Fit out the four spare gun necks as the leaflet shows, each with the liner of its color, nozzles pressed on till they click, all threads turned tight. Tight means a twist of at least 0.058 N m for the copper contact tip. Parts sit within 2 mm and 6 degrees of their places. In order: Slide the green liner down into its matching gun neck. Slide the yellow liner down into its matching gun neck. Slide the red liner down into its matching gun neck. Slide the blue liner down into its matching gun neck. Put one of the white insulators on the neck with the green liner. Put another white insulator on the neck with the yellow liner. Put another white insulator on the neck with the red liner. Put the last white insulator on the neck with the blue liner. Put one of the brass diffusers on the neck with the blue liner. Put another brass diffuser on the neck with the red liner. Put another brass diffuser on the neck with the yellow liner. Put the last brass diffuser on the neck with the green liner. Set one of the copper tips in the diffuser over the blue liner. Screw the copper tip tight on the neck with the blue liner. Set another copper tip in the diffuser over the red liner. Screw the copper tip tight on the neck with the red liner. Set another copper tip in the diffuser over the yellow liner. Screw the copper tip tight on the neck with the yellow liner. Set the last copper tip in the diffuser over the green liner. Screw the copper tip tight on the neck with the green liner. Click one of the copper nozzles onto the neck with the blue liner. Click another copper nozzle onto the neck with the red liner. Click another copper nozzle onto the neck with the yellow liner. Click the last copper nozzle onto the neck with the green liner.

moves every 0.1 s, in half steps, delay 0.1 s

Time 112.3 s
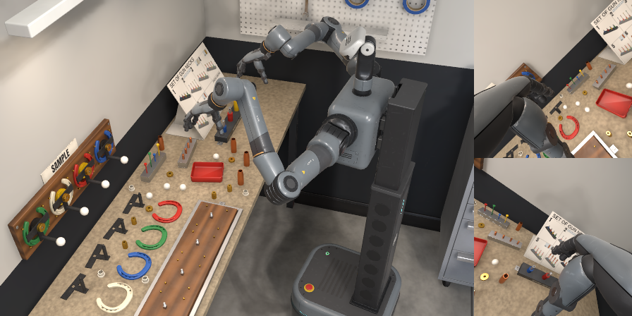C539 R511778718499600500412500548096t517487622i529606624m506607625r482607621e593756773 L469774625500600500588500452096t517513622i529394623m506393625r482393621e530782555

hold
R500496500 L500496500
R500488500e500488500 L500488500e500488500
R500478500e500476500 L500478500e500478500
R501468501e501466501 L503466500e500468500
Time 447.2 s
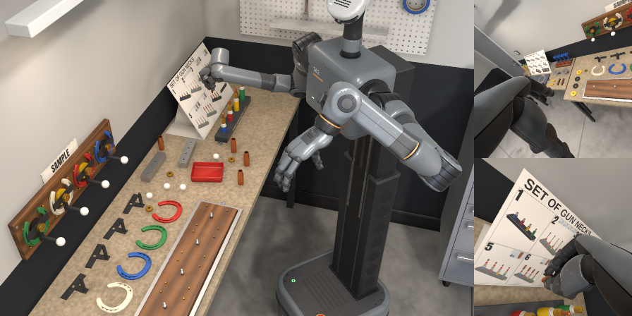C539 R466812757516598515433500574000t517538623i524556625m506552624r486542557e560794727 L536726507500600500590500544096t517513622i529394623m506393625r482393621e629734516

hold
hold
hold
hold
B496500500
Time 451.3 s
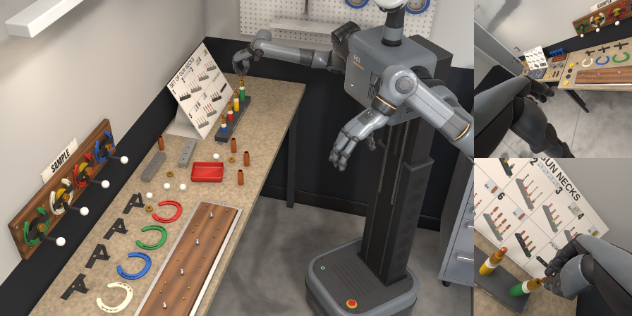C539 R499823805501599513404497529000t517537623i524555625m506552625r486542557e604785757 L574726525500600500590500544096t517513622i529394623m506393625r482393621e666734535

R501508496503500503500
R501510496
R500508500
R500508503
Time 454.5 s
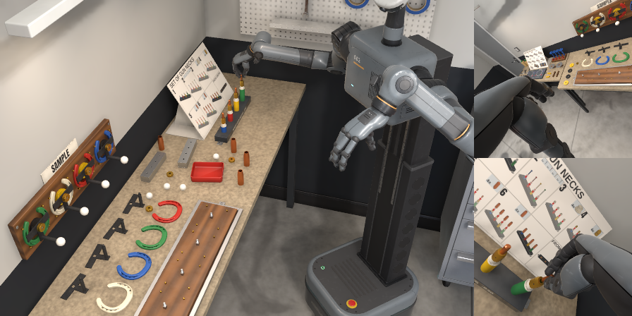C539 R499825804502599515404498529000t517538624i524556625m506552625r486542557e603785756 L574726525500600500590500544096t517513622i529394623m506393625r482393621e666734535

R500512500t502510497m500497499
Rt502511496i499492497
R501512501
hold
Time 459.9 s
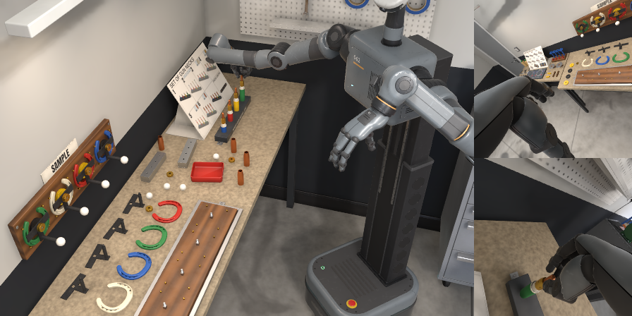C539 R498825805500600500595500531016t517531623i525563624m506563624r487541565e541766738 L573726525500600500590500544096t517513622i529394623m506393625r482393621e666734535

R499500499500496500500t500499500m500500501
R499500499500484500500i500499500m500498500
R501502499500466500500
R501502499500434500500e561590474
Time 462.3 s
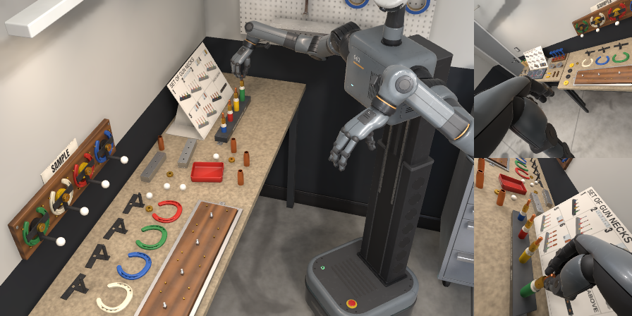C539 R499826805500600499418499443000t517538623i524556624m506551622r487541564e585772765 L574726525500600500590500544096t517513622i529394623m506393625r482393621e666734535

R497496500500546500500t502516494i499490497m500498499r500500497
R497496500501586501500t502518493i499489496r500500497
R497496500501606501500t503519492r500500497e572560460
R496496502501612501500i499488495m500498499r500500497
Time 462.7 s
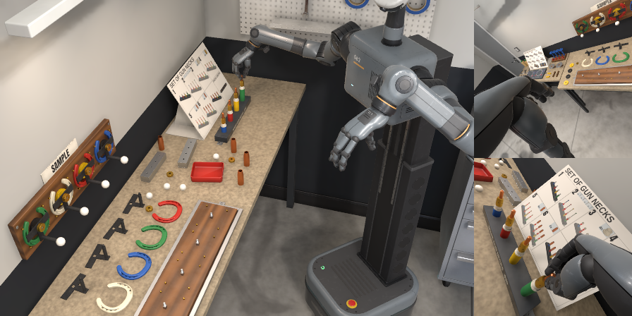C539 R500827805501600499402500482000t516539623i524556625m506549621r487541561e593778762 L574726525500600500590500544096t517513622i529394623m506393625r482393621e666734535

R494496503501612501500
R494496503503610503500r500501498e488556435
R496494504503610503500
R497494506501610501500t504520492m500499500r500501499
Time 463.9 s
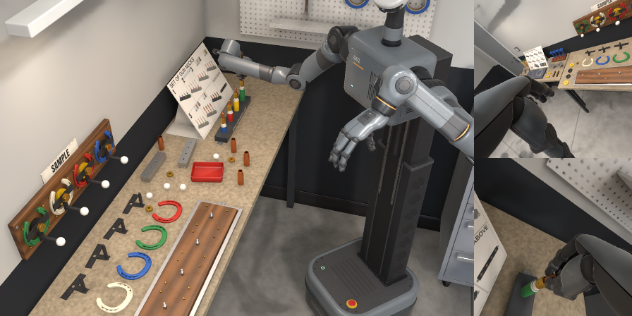C539 R499827804498600499565502576000t515538623i524555624m506548622r487542557e560789734 L573726525500600501590500544096t517513622i529394623m506393625r482393621e666734535

R503494506501580499500t502506498i500497499m500500501r500501500
R505494507501550499500t500499500i500501500m500500499r500499500
R504494504500512497500t500499500m500501500r500499501 L504498501
R503494503500478500500t500499500i500502500m500503500
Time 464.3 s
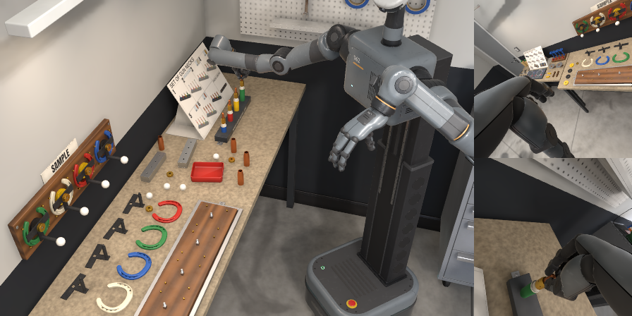C539 R499827804499600500593501536000t515536623i524556625m506548622r487542557e543771736 L573726525500600500590500544096t517513622i529394623m506393625r482393621e666734535

R502496504500440500500t500499499i500502499m500504500
R503496506500408500500t500496500i500505500m500508501r500500501
R503496506500394500500t501493500i501507500m500515502r500499504
R503498506500390500500m500517502r500499505
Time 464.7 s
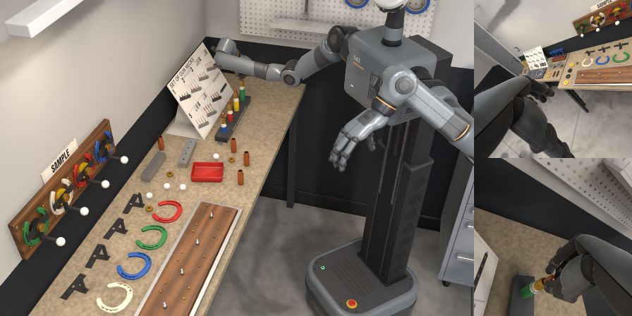C539 R499826805499600500564501577008t515533623i525560624m506554622r487542558e554784734 L573726524500600501590499544096t517513622i529394623m506393625r482393621e666734535

R501502501500392500500t501497500m500509502r500499506
R500502497500392500500t501500500m500502501r500499505
R500502497500390500500 L501500499
R500500497500390500500m500498500r500500502
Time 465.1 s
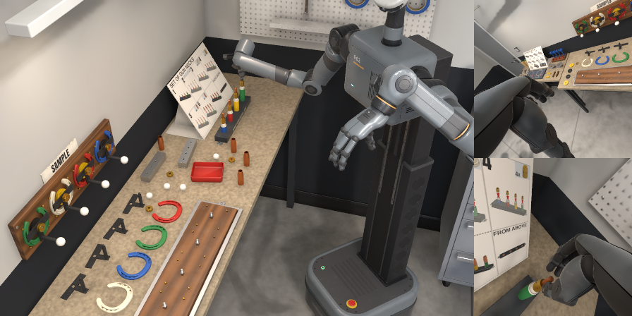C539 R499826805499600500488500599020t517529623i525564624m506565624r487540565e577796735 L573726525500600500590500544096t517513622i529394623m506393625r482393621e666734535

R500500500499390501500
R500500503497392500500t500501500i500499500
R502500504497392500500t500504500i500496500m500496500 L497500503
R501502501497392500500m500496500
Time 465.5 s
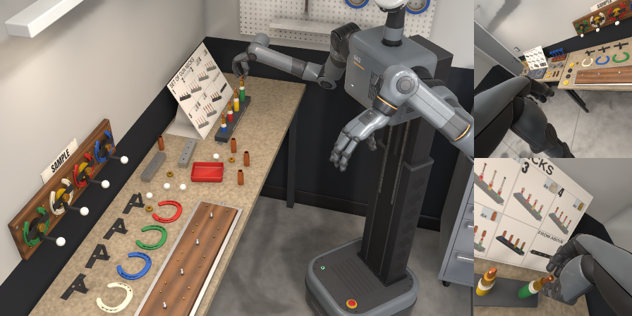C539 R499826805500600500419500558018t517530623i525564624m506564624r487540566e593794744 L574726525500600501590500544096t517513622i529394623m506393625r482393621e666735535

R500502500497390500500t500504500i500496500m500495500
R500500500497390500500t500503500i500496500m500495500
R500498500496392502500t500503500i500496500m500495500
R499498499496396502500t500503500i500496500m500495500
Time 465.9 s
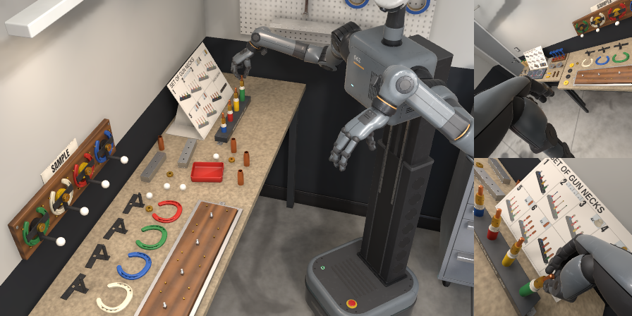C539 R499826805501600500402501480007t517535623i525559624m506557624r487540566e596782759 L574726525500600500590500544096t517513622i529394623m506393625r482393621e666734535

R497496500496432502500t500504500i500501500m500495500
R499496501499474501500t500502499i500499499m500499499
Rt501510496i500495498m500497497r500500498
Rt502517493i499491497m500495496r500500497
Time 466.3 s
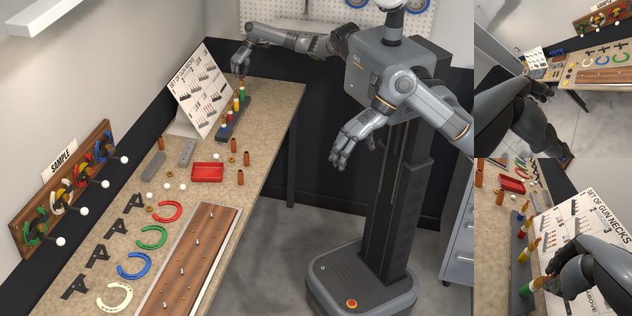C539 R499826805499600500418499443004t517535624i524558624m506553624r487540566e585773765 L573726525500600500590500544096t517513622i529394623m506393625r482393621e666734535

Rt502519493i499490497m500494497r500500497
Rt502512496i499492497m500498499r500500497
R497498497499522499500t502513496i499491497m500499500r500500497
R499498499500564500500t503515494i499490496r500500497e556542480
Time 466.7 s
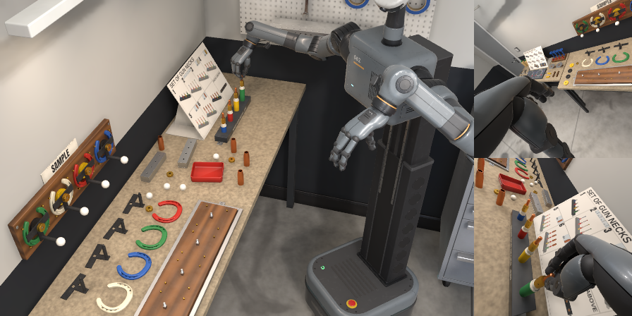C539 R499826805500600499417499445000t516538623i524557624m506548621r487540562e585773765 L574726525500600500590500544096t517513622i529394623m506393625r482393621e666734535

R499498499500596500500t503517493m500498499r500500497
R500498500501610501500t504518493i499490496m500497499 L501500499
R497498500501610501500i499489496r500501498e537560444
R496498502501610501500t504517494r500501498
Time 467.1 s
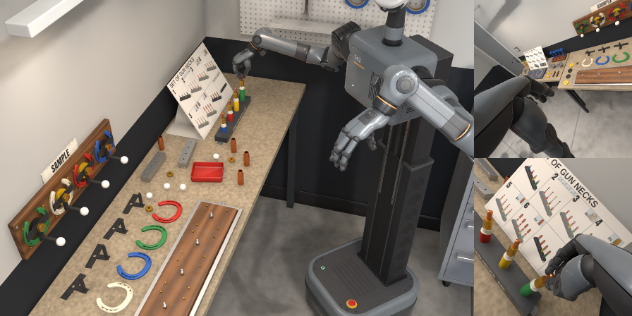C539 R500826805500600499401500512000t516539622i524557624m506548621r487540559e597783759 L574726525500600500590500544096t517513622i529394623m506393625r482393621e666734535

R496496502501610501500
R497496503501610501500
R497498503503610500500t505519493r500501499
R497498503503610500500
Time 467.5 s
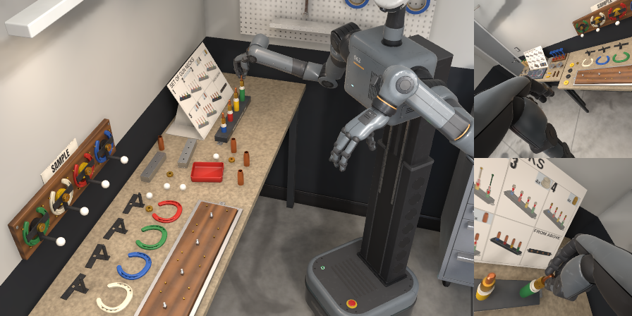C539 R499827804499600498441501580000t515537623i524556624m506547621r487541557e594794745 L574726525500600500590500544096t517513622i529394623m506393625r482393621e666734535

R497496503501610499500r500501499
R499498504501610499500
R497498506501610499500r500501500
R499496504501610499500
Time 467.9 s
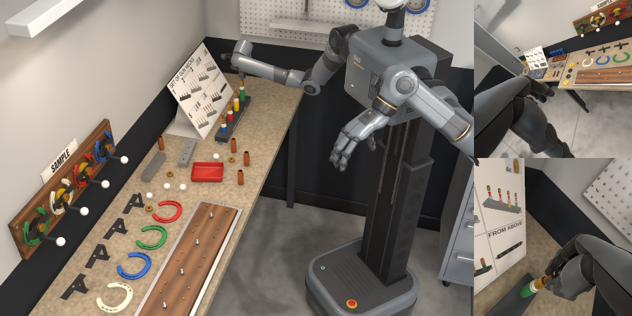C539 R499827804498600499518502598000t515537623i524556624m506547621r486542556e575795735 L574726525500600500590500544096t517513622i529394623m506393625r482393621e666734535

R500496506501610499500
R500498506501608499500t506519493
R500498506500594497500t504511497i499494498e411400527
R500496506500568497500t501502500i500499500m500499500
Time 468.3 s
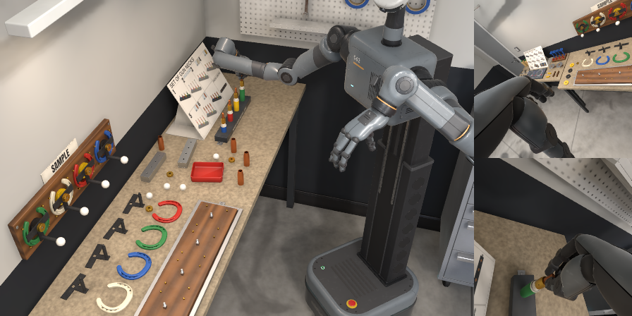C539 R499827804498600500583501556000t515538623i524556624m506547621r486543556e551782733 L574726524500600501590500544096t517513622i529394623m506393625r482393621e666734535

R503496506501536499500t500499500i500501500m500501500
R503498506500498500500t500498500m500502500
R502498504500462500500t501498499i500502499m500503500
R502498504500426500500t501498500i500503500m500504501e562584473
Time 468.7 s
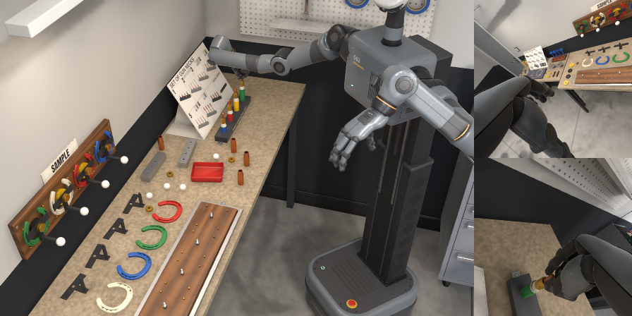C539 R499827804499600500591501542000t515535623i524557624m506547621r486543556e544772737 L573726525500600500590500544096t517513622i529394623m506393625r482393621e666734535

R503498506500402500500t501494500i501507500m500514502r500499503
R505498507500392500500t501495500m500518503r500498506
R503500506499390499500i500503500m500519503r500497507
R501504501499390499500t501499500m500507502r500499506
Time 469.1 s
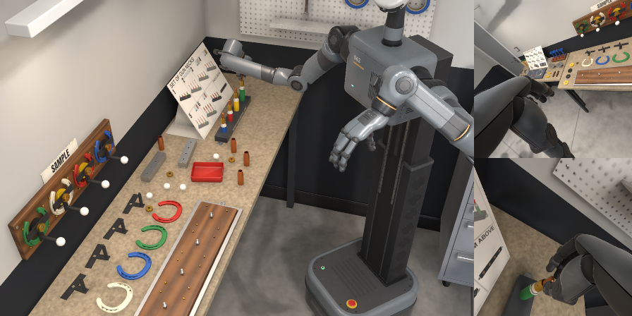C539 R499826805499600500540501592017t516530623i525564624m506563623r487541561e561790732 L574726525500600501590500544096t517513622i529394623m506393625r482393621e666734535

R501502499500390500500m500499501e604532522
R501500499500390500500r500500502
R500500497500390500500
R501500499500390500500r500500501
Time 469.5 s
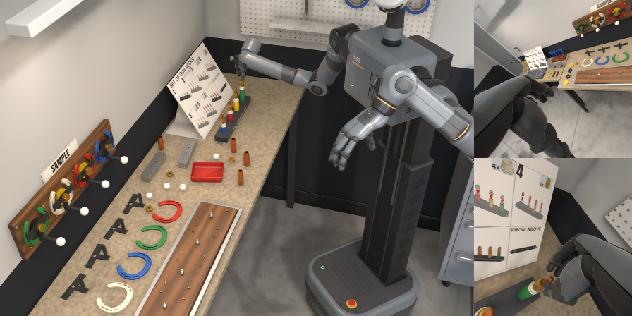C539 R499826805499600500460500592018t517530623i525564624m506565624r487540566e583797736 L573726525500600500590500544096t517513622i529394623m506393625r482393621e666734535

R501502501497390500500t500503500i500497500m500496500r500500501 L501498501
R501502501497390500500i500496500m500495500 L500498503
R501500501499390501500t500503500i500496500m500495500 L499500501
R501500501499390501500t500503500i500496500m500495500
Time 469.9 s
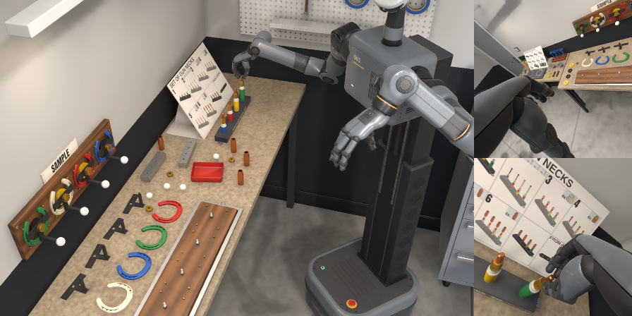C539 R499826805500600499406500534012t517532623i525561624m506560625r487540567e596791749 L574726525500600501590500544096t517513622i529394623m506393625r482393621e666734535

R500500500497388500500t500503500i500496500m500495500e463434561
R500498500497390500500t500503500i500496500m500495500
R499498499497406500500t500503500i500495500m500495500
R500496500499448501500t500501500i500499500m500499500
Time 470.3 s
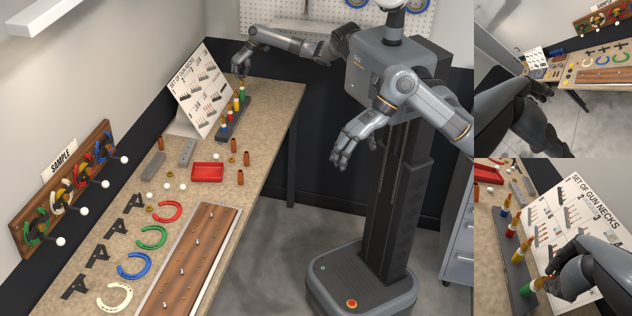C539 R499826805500600500410500455005t517535623i524557625m506554625r487540567e590778762 L574726525500600500590500544096t517513622i529394623m506393625r482393621e666734535

R500496500t501509497i500496498m500497498r500500498
Rt502517494i499493497m500494496r500500497
Rt502520493i499490496m500493496r500500497
R499498499500518500500t502517493r500500497
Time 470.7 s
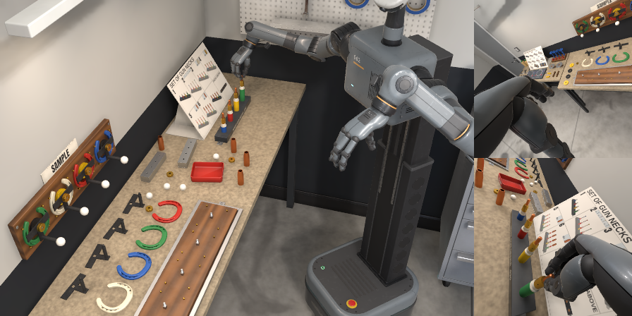C539 R499826805500600499418499443000t517537623i524556625m506550623r487540565e584773764 L574726525500600500590500544096t517513622i529394623m506393625r482393621e666734535

R499498499500560500500t503518493i499488495m500496498r500500497
R499498499500594500500r500500497
R499498499501608501500r500500497e561560453
R497498500501610501500i499488496
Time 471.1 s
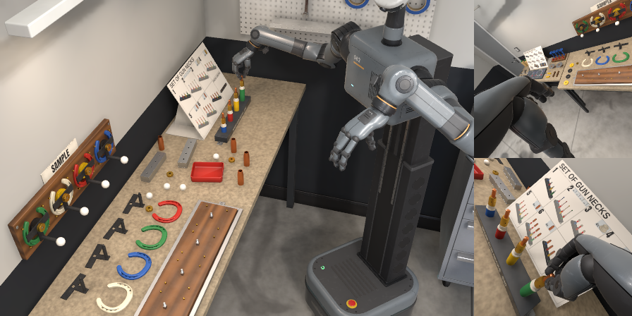C539 R499827805500600499401500489000t516538622i524556624m506547621r487540561e594780761 L574726525500600500590500544096t517513622i529394623m506393625r482393621e666734535

R496498502501610501500r500501497
R496496502501610501500e480554433
R497498503501608501500
R497498503503610500500r500501499
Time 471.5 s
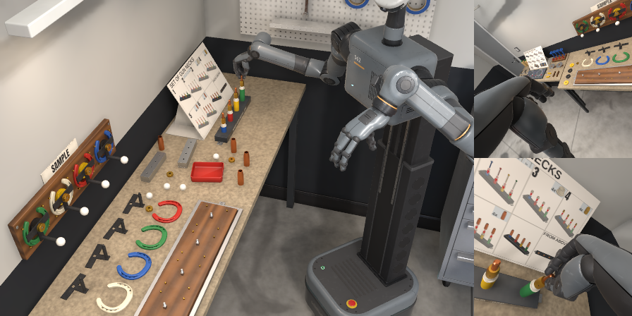C539 R499827804499600498424501565000t516538623i524556625m506546621r487541557e597792748 L574726525500600500590500544096t517513622i529394623m506393625r482393621e666734535

R497498503503610500500
R497498503501610499500
R499496504501610499500
R497498506501610499500
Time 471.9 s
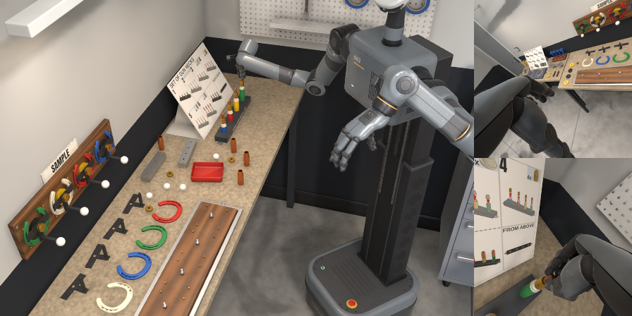C539 R499827804498600498496502600000t515537623i524555625m506546621r487542557e580797736 L574726525500600500590500544096t517513622i529394623m506393625r482393621e666734535

R499498504503610497500e392450494
R500496506503608497500t506519493r500501500
R500496506500606497500t507519493
R500496506499596499500t505512496i499493497
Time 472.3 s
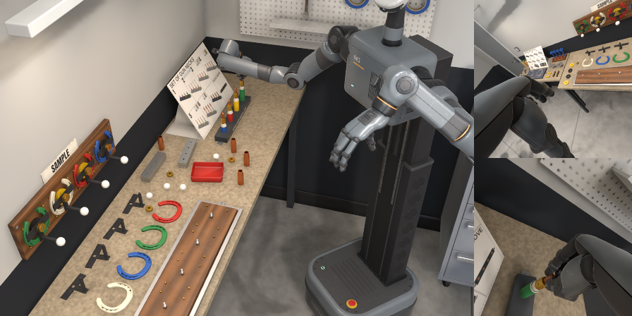C539 R499827804499600500570501571000t514538623i524555625m506546621r486543557e558787733 L574726524500600501590500544096t517513622i529394623m506393625r482393621e666734535

R500496506501570499500t501503499i500498499m500499500r500499500
R502496504501540499500t500499500i500501500m500501500
R503496506500502500500t500498500i500501500m500502500
R502498504500466500500t500498500i500502500m500503500
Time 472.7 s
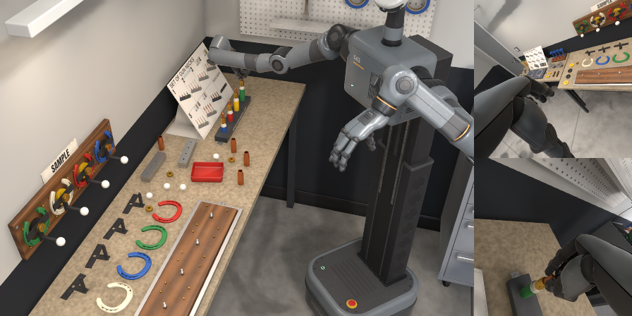C539 R499826804499600500593501535000t514536623i524556625m506547621r487542557e543770736 L574726525500600501590500544096t517513622i529394623m506393625r482393621e666734535

R502498504500428500500t500498500i500502500m500503500
R503498506499402499500t501494500i501508500m500513502r500499502
R505498507499392499500t502495500m500517503r500499505
R503500506500390500500i500504500m500519504r500499505
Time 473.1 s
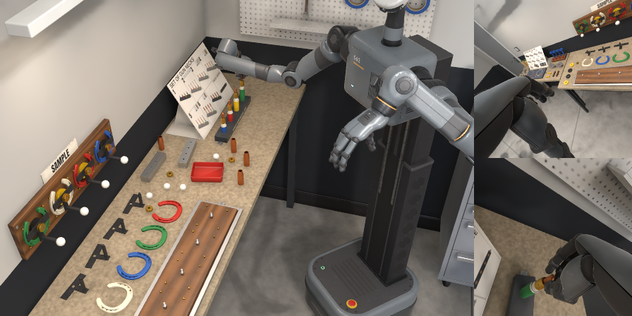C539 R499826804499600500559501580010t515532623i525562625m506554621r487541558e555785733 L574726524500600501590499544096t517513622i529394623m506393625r482393621e666734535

R501502501500390500500t501499501i500501500m500508502r500499506
R501502499500390500500m500501501r500499505
R501500499500390500500m500497501
R500500497499390499500t501500500m500498500r500500502
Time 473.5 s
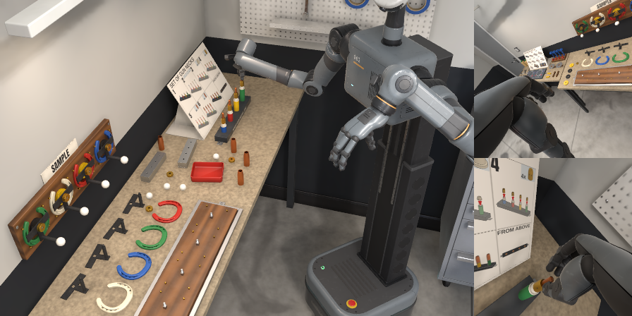C539 R499826805499600499482500598019t516529624i525564625m506566624r487540565e578796734 L574726525500600500590500544096t517513622i529394623m506393625r482393621e666734535

R501500499499390499500
R500502500499390501500t501505500i500496500m500496500
R501502501499390501500i499495500m500495500
R501502501499390501500t500505500i499494500m500495500
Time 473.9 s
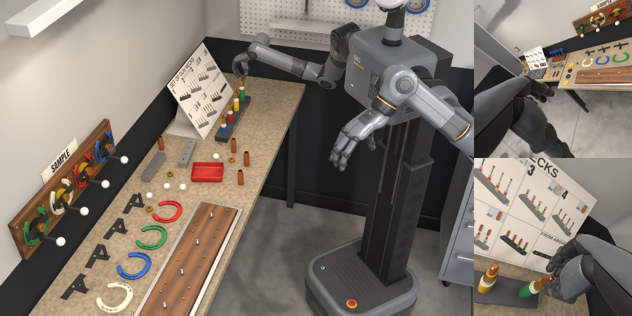C539 R499826804500600499415500553014t517532624i525562625m506562625r487540566e593794744 L574726525500600501590500544096t517513622i529394623m506393625r482393621e666734535

R501500501497392500500t500505500i499494500m500495500e498440571
R500500500497390500500t499500500i499494500m500495500
R500500500497390500500i499494500m500495500
R499498501499404501500i500499499m500495500
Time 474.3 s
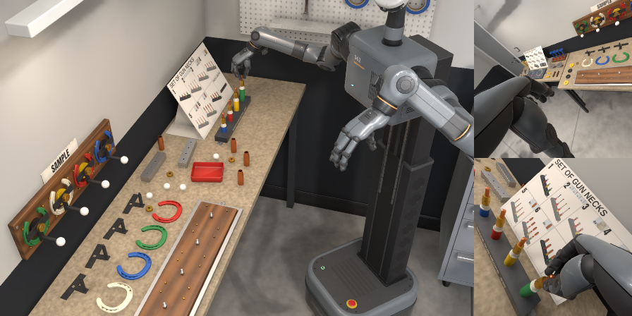C539 R499827804500600500403500475005t517534624i524556626m506556625r487540566e594782759 L574726525500600501590500544096t517513622i529394623m506393625r482393621e666734535

R499496501499444501500t501508498i500495498m500498499
Rt502517495i499492497m500496497r500500497
Rt502523492i499489496m500494496
Ri499488495r500500497
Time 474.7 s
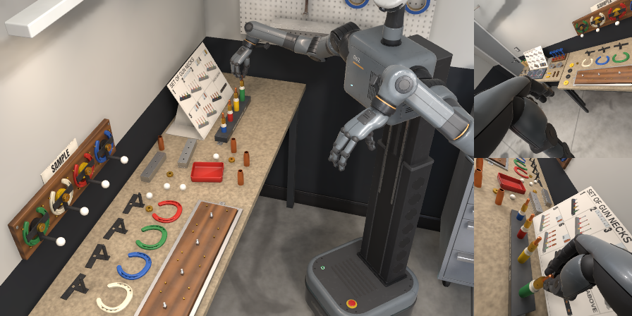C539 R499826805500600499417499444001t516536624i524556625m506551623r487540565e584773764 L573726525500600500590500544096t517513622i529394623m506393625r482393621e666734535

R499498499500512500500t503516494i499488495m500499499r500500497
R499498499500554500500t504513495i499489495m500501500r500500497
R500498500500592500500t505515495i499489496r500500497e572560465
R500498500500608500500t505518494i499489496m500499500r500500497
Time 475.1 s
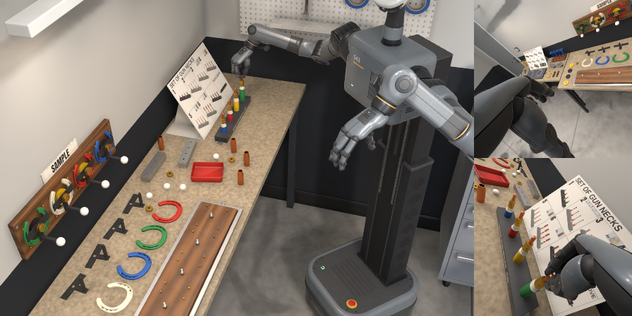C539 R499827805500600499405500468000t515537623i524555625m506549621r487540561e589777763 L573726525500600500590500544096t517513622i529394623m506393625r482393621e666734535

R499498501501610501500t506519493i499487495m500497499
R499498501501608501500r500501498e511556434
R496498502501608501500m500498499
R496498502503610500500r500501499
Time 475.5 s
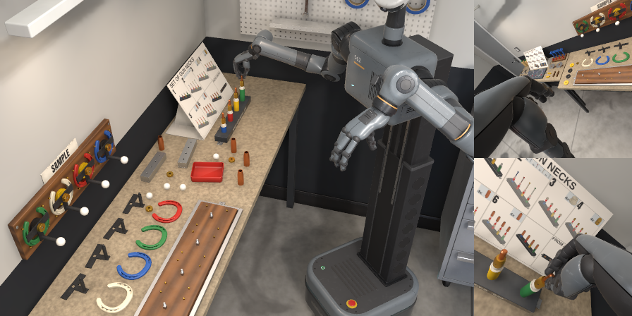C539 R499827804499600498412500547000t515538623i524556625m506548621r487541558e598790751 L574726525500600500590500544096t517513622i529394623m506393625r482393621e666734535

R497496503503610500500
R497496503501610499500r500501499
R497496503501610499500
R499498504503610497500
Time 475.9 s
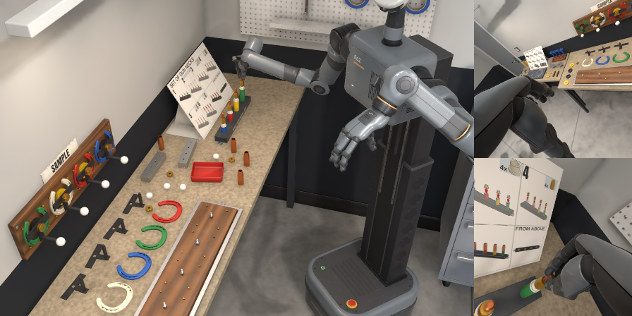C539 R499827804498600498474502597000t515537623i524555625m506548621r487542557e585797737 L574726525500600500590500544096t517513622i529394623m506393625r482393621e666734535

R499496504503610497500e397470485
R499496504501610499500
R499496504501608499500
R500496506500606497500t507520492r500501500
